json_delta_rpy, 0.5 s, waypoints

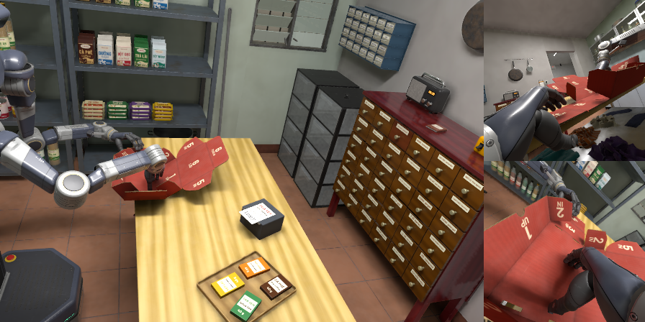R 567 -44 836, 1 0 -100, 5 100 0, 84, tips 15 -4 124, 21 96 125, 5 95 124, -13 97 121, -28 98 106. L 494 238 821, 45 -70 -56, -60 23 -77, 65, tips 15 -7 124, 21 -87 125, 4 -87 125, -13 -88 122, -28 -89 109. Base. Camera 506 -1276 1727, 28 81 -51, 96 -24 15

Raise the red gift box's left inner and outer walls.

{"right": {"position": {"x": -1.8, "y": -2.4, "z": -13.4}, "rotation": {"roll": -1.5, "pitch": 0.6, "yaw": 0.1}, "grip": 0.86, "thumb": {"thumb_x": 0.0, "thumb_y": 1.6, "thumb_z": 0.3}, "index": {"index_x": 0.0, "index_y": 0.4, "index_z": 0.0}, "middle": {"middle_x": -0.2, "middle_y": 1.0, "middle_z": 1.3}, "ring": {"ring_x": 0.0, "ring_y": 0.2, "ring_z": 0.0}, "little": {"little_x": 0.1, "little_y": 0.2, "little_z": 0.1}}, "left": {"position": {"x": 10.4, "y": -14.7, "z": 89.7}, "rotation": {"roll": 9.1, "pitch": -4.9, "yaw": -8.0}, "thumb": {"thumb_x": 0.3, "thumb_y": -0.3, "thumb_z": 0.1}, "index": {"index_x": -0.4, "index_y": 0.3, "index_z": 0.2}, "middle": {"middle_x": 0.0, "middle_y": -1.1, "middle_z": 0.0}, "ring": {"ring_x": 0.0, "ring_y": 0.1, "ring_z": 0.0}, "little": {"little_x": 0.0, "little_y": 0.2, "little_z": 0.0}}, "base": {"forward": 0.9, "left": 0.4, "turn_left": 0.0}}
